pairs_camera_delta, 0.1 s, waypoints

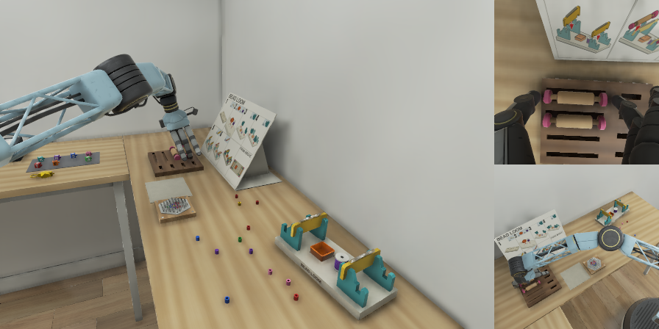R -269 -73 1369, 21 85 48, 40 37 -84, 131, tips 0 -78 176, 30 125 157, 0 76 178, -30 124 157. Base. Camera 529, 2 -92 -40

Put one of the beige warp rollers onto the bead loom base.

position x=+0 y=+2 z=+1 rotation rx=+0.5 ry=+0.0 rz=+0.0 grip=-12 thumb thumb_x=+0 thumb_y=+5 thumb_z=+0 index index_x=+0 index_y=+0 index_z=+0 middle middle_x=+0 middle_y=-8 middle_z=+0 ring ring_x=+0 ring_y=-1 ring_z=+2 | base forward=-1 left=+0 turn_left=+0.0
